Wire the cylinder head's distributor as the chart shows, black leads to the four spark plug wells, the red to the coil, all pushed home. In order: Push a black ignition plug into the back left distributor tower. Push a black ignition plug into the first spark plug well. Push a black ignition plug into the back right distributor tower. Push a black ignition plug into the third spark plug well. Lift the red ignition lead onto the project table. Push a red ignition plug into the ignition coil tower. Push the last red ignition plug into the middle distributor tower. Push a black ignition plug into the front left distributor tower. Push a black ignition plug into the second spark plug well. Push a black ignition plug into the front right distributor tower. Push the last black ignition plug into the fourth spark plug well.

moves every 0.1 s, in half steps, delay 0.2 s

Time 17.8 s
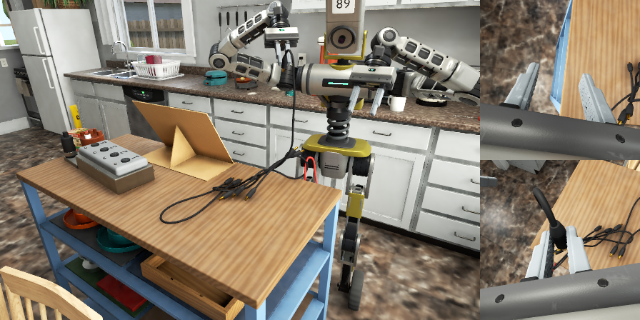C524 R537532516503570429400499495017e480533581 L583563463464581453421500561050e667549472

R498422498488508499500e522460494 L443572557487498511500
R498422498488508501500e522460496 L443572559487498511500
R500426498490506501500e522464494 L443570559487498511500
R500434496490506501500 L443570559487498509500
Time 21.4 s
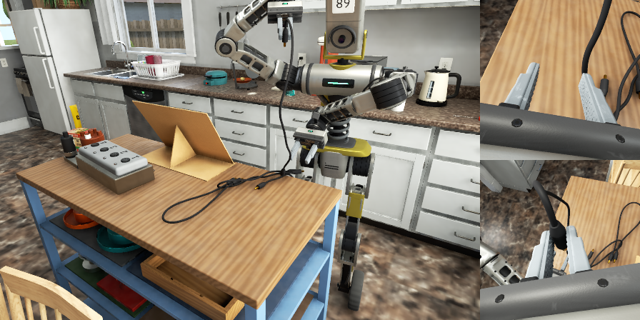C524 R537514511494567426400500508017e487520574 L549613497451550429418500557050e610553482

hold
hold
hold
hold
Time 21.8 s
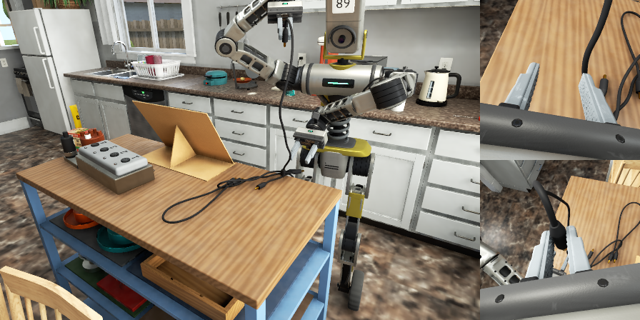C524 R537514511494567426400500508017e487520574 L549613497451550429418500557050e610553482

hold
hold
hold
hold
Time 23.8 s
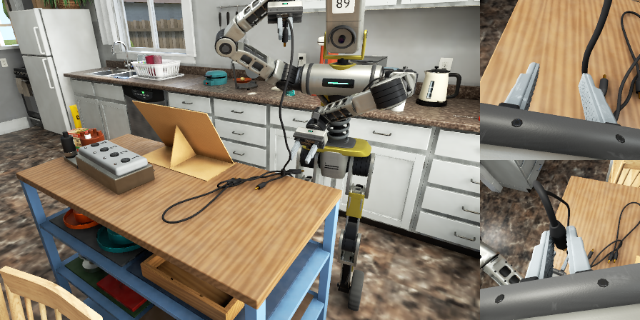C524 R537514511494567426400500508017e487520574 L549613497451550429418500557050e610553482

hold
hold
hold
hold
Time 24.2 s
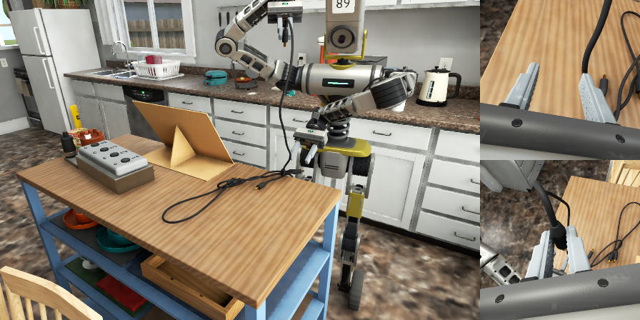C524 R537514511494567426400500508017e487520574 L549613497451550429418500557050e610553482

hold
hold
hold
hold
L506506503504500498500
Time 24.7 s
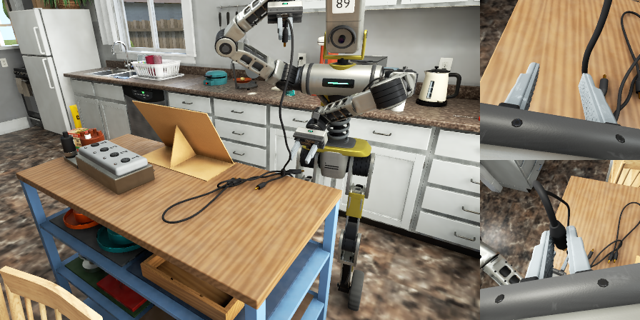C524 R537514511494567426400500508017e487520574 L549613497451550429418500557050e610553482

L517512509508500495500e502488500
L529520513513500491500e504478500
L542528518519500486500e514492495
L552536523525500484500e527504484
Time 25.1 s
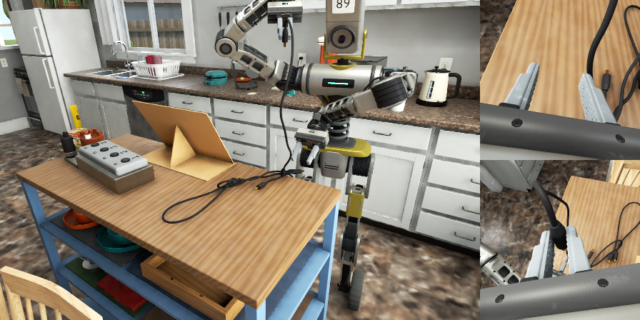C524 R537514511494567426400500508017e487520574 L552615498452554431418500557050e611552481

L561540529526500482500e532514479
L563540531528498479500e534518479
L563540531528498479500e536516479
L557536527526500482500e537520483
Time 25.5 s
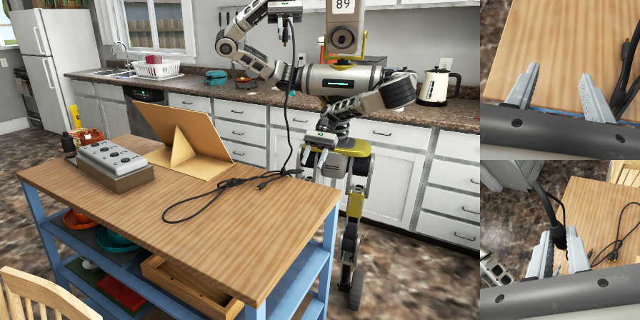C524 R537514511494567426400500508017e487520574 L563623504460571442418500557050e615552479

L548532524523500484500e538528481
L534522517515500489500
L521514510509500493500
L511508507
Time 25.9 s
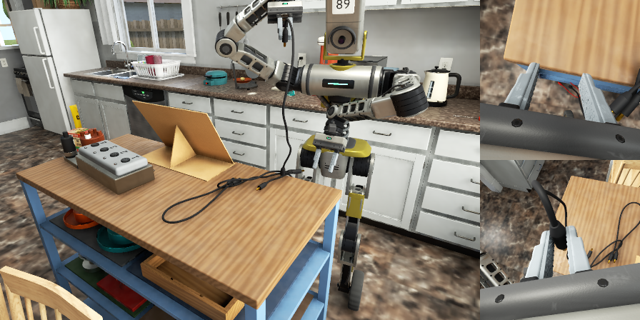C524 R537514511494567426400500508017e487521574 L575630509470585456417500556050e623557475

L504502502
hold
hold
hold
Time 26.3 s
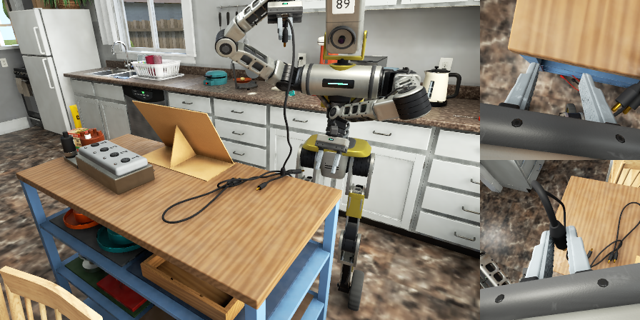C524 R537514511494567426400500508017e487520574 L577631511472587459417500556050e625559474

hold
hold
R500494500
R498486498
R495476494
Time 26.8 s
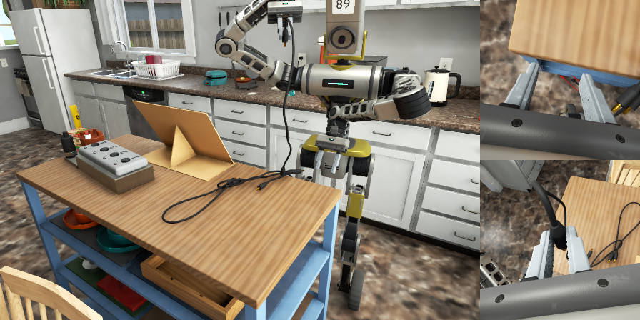C524 R537514511494567426400500508017e487520574 L577631510472587459417500556050e625558474

R495470490
R495464490e512480503
R493462491e515474511
R493460491e515476507
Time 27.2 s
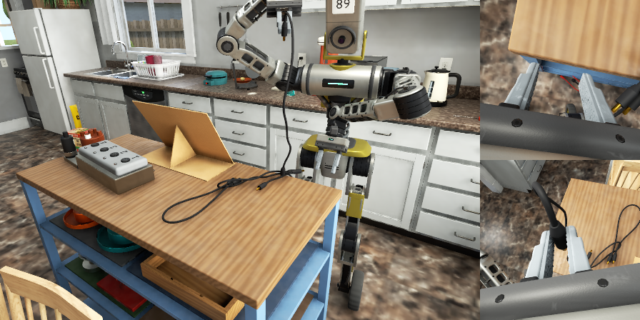C524 R536508510494568427400500508017e489519573 L577631510472587459417500556050e625558474

R493462491
R491468487
R489476485
R486488481
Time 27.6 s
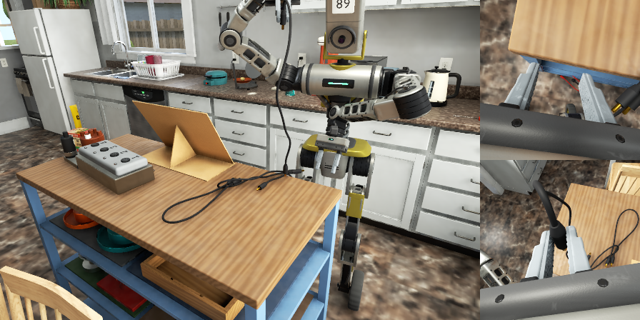C524 R534499507494568427400500508017e493513573 L577631510472587459417500556050e625558474

R486500481
R491516485
R493528491
R496540496 L492494495498500502500
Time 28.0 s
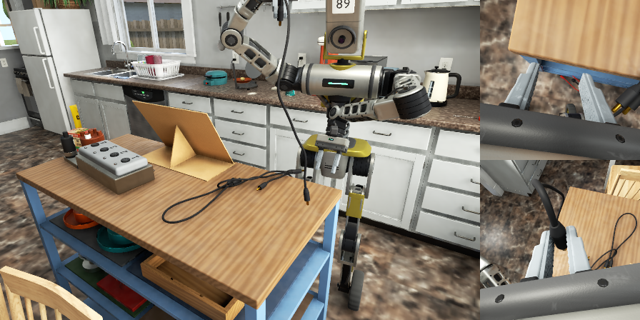C524 R532499504494567426400500508017e493513572 L577631510472587459417500556050e625558474

R498546498 L481490488492500505500
R500546500 L464482477487500509500
R500542500 L449474466481500512500
R500532502 L434466458475500516500
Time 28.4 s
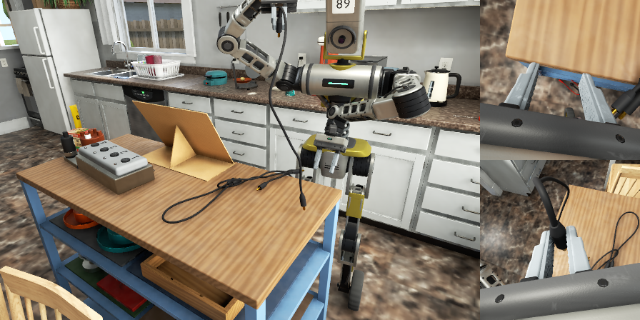C524 R531507503494567426400500508017e489517573 L574630509470584456417500556050e624558474

R500522500 L427460452472500519500
R502510500 L423458451472500521500e471476515
L425458452472500521500e469478517
L432462458474500518500e473484514
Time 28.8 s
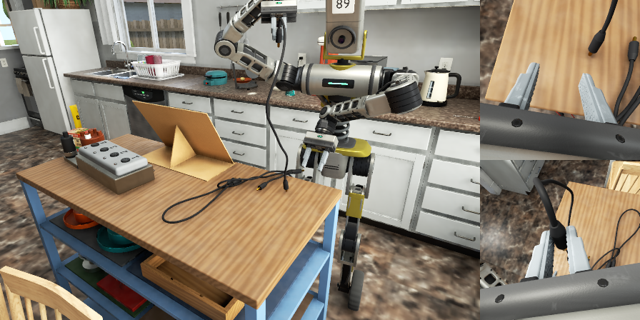C524 R531514503494567426400500508017e487521574 L560622499461571441417500556050e619555477

L443468465477500516500e479490512
L459478473485500511500e485494509
L475484484491500507500
L487492493
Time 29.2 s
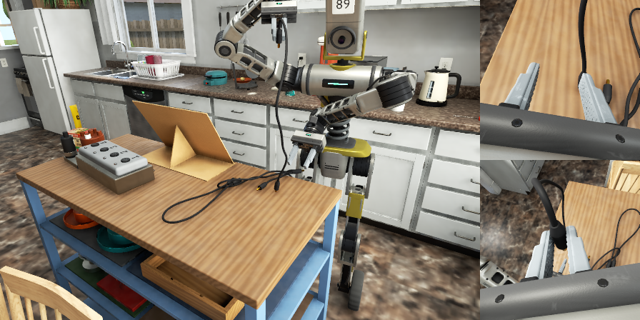C524 R531514503494567426400500508017e487521574 L546615490453553430417500556050e613551480

hold
L500500500
hold
hold
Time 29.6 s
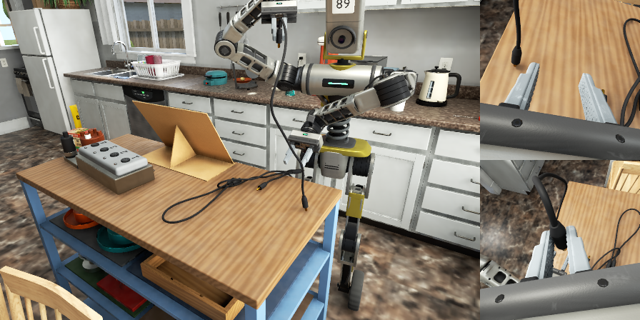C524 R531514503494567426400500508017e487521574 L543613489452551428417500556050e612551481

hold
hold
hold
hold
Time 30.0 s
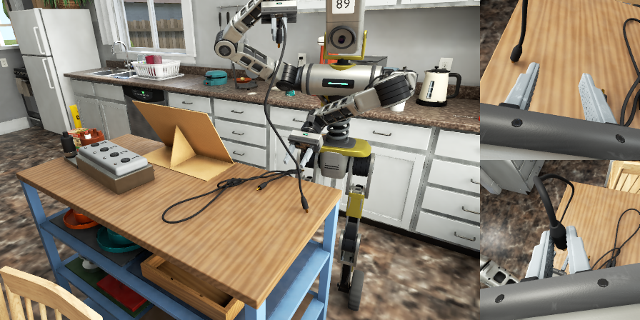C524 R531514503494567426400500508017e487521574 L544613489452551429417500556050e612551481

hold
hold
hold
hold
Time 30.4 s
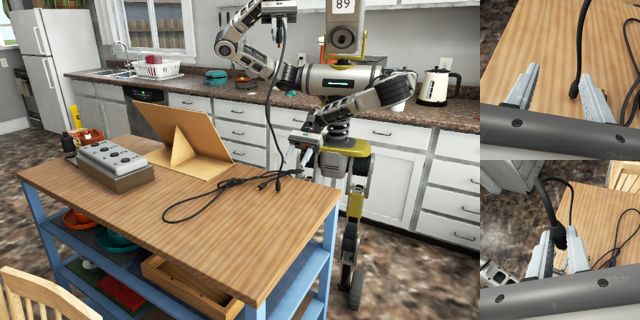C524 R531514503494567426400500508017e487521574 L544613489452551429417500556050e612551481

hold
hold
hold
hold
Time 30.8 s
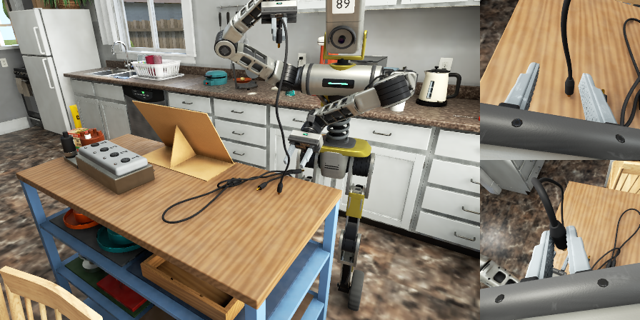C524 R531514503494567426400500508017e487521574 L544613489452551429417500556050e612551481

hold
hold
hold
hold
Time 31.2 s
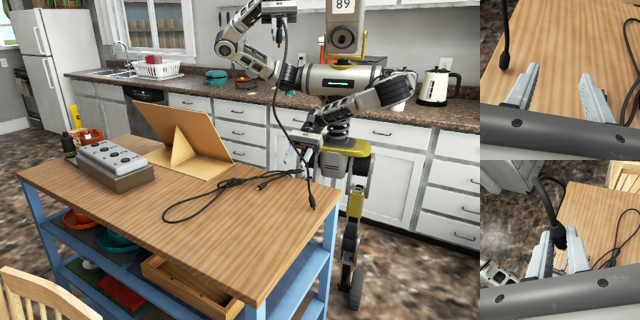C524 R531514503494567426400500508017e487521574 L544613489452551429417500556050e612551481

hold
hold
hold
hold
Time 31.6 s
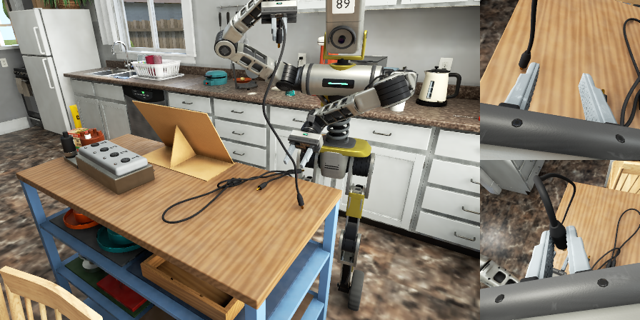C524 R531514503494567426400500508017e487521574 L544613489452551429417500556050e612551481

hold
hold
hold
hold
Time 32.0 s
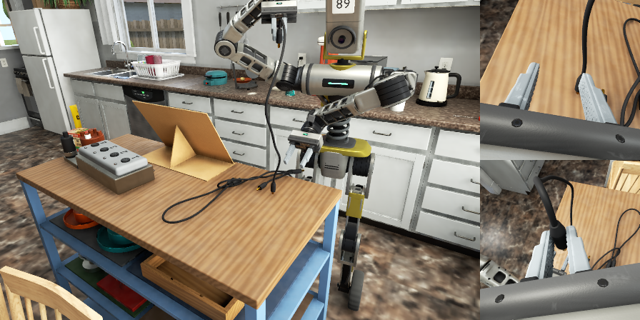C524 R531514503494567426400500508017e487521574 L544613489452551429417500556050e612551481

hold
hold
hold
hold
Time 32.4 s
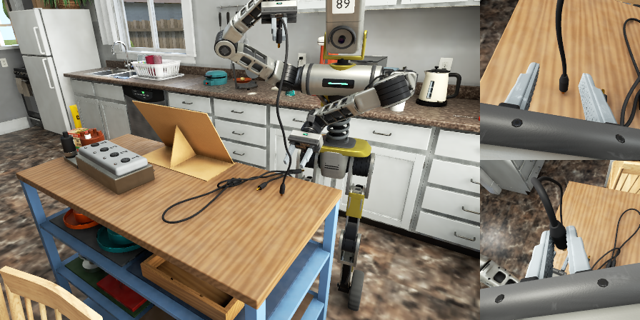C524 R531514503494567426400500508017e487521574 L544613489452551429417500556050e612551481

hold
hold
hold
hold
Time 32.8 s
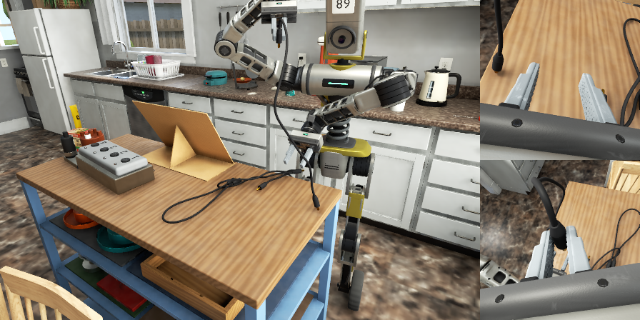C524 R531514503494567426400500508017e487521574 L544613489452551429417500556050e612551481

hold
hold
hold
hold
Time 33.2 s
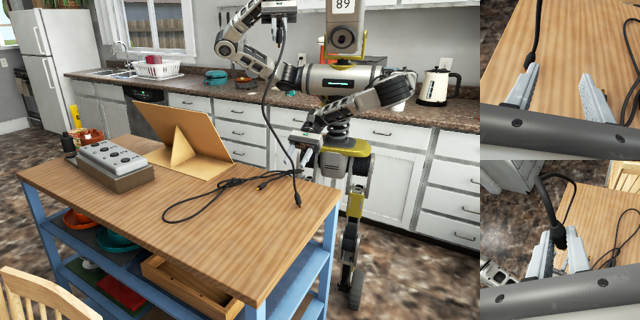C524 R531514503494567426400500508017e487521574 L544613489452551429417500556050e612551481

hold
hold
hold
hold
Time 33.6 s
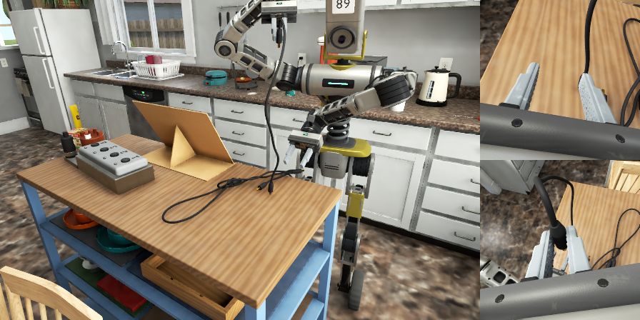C524 R531514503494567426400500508017e487521574 L544613489452551429417500556050e612551481

hold
hold
hold
hold
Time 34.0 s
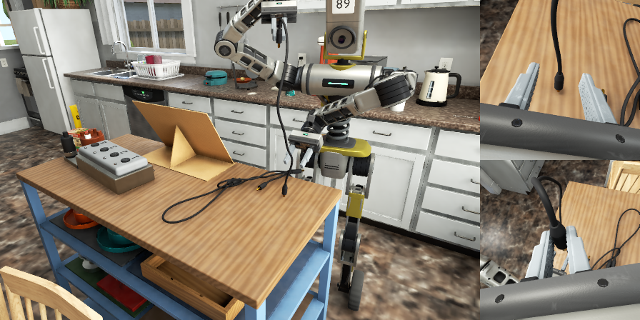C524 R531514503494567426400500508017e487521574 L544613489452551429417500556050e612551481

hold
hold
hold
hold
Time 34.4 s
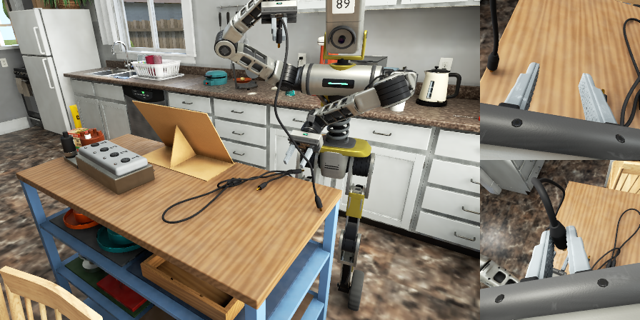C524 R531514503494567426400500508017e487521574 L544613489452551429417500556050e612551481

hold
hold
hold
hold
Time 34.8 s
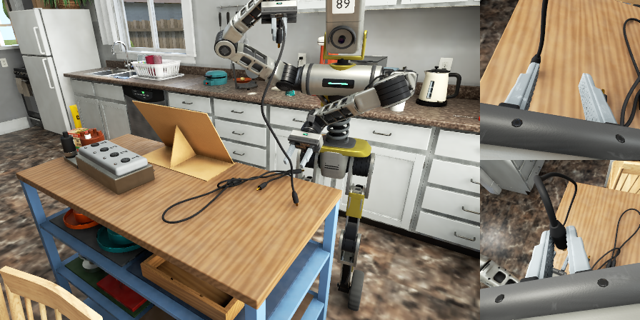C524 R531514503494567426400500508017e487521574 L544613489452551429417500556050e612551481

hold
hold
hold
hold
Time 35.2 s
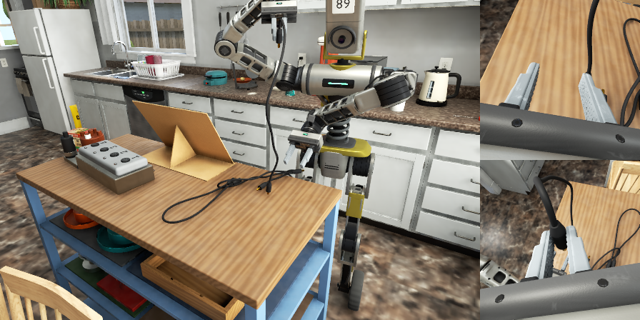C524 R531514503494567426400500508017e487521574 L544613489452551429417500556050e612551481

hold
hold
hold
hold
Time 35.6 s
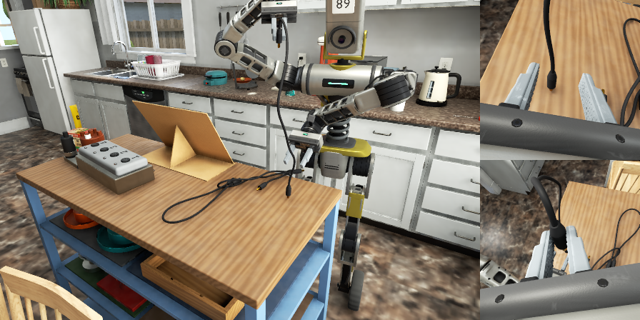C524 R531514503494567426400500508017e487521574 L544613489452551429417500556050e612551481

hold
hold
hold
hold
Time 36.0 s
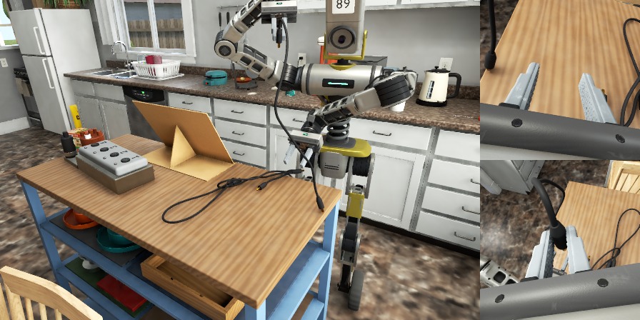C524 R531514503494567426400500508017e487521574 L544613489452551429417500556050e612551481

hold
hold
hold
hold
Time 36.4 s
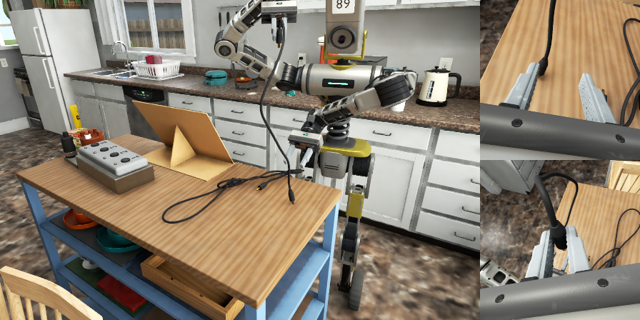C524 R531514503494567426400500508017e487521574 L544613489452551429417500556050e612551481

hold
hold
hold
hold
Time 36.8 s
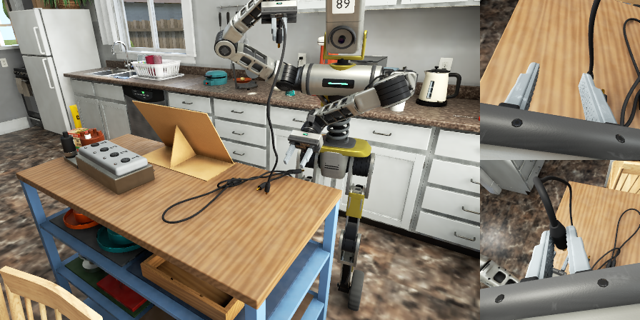C524 R531514503494567426400500508017e487521574 L544613489452551429417500556050e612551481

hold
hold
hold
hold
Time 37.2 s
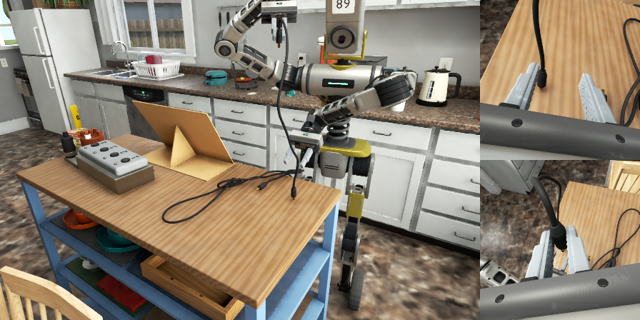C524 R531514503494567426400500508017e487521574 L544613489452551429417500556050e612551481

hold
hold
hold
hold
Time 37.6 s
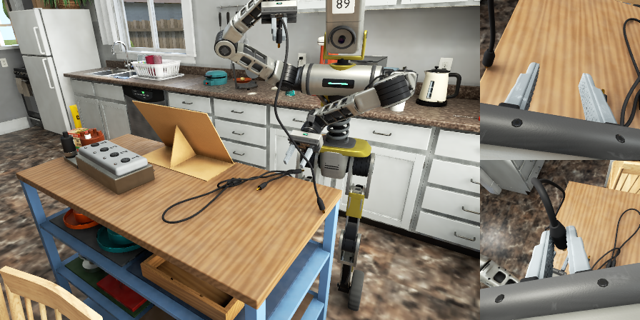C524 R531514503494567426400500508017e487521574 L544613489452551429417500556050e612551481

hold
hold
hold
hold
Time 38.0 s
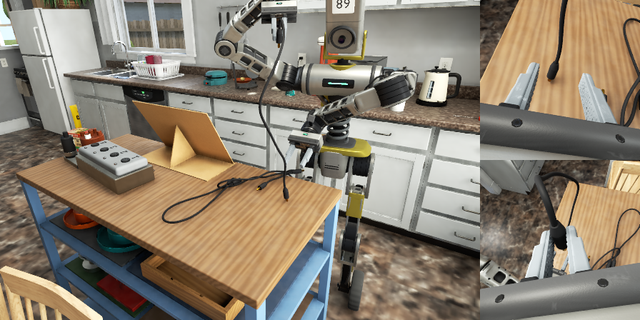C524 R531514503494567426400500508017e487521574 L544613489452551429417500556050e612551481

hold
hold
hold
hold
